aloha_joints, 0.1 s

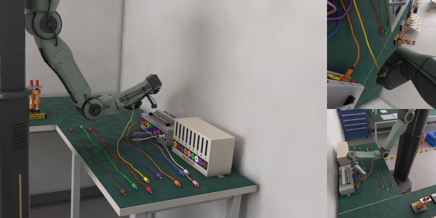R joints 18 25 86 57 -105 -152, 675 13 120, 71 41 -57, -61 76 -21, 0, tips 19 44 148, 21 69 150, 8 54 76, -14 52 68. Torso joints 639. Base. Camera -918 -1265 663, 80 54 -26, 58 -81 8
[0.311, 0.440, 1.505, 0.997, -1.831, -2.652, 0.00, 0.019, 0.044, 0.148, 0.021, 0.069, 0.150, 0.008, 0.054, 0.076, -0.014, 0.052, 0.068, 0.639, 0.000, 0.000, 0.000]

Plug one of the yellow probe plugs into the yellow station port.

[0.331, 0.483, 1.449, 0.960, -1.797, -2.679, 0.00, 0.021, 0.059, 0.143, 0.024, 0.053, 0.144, 0.008, 0.053, 0.077, -0.014, 0.052, 0.068, 0.639, 0.000, 0.000, 0.000]
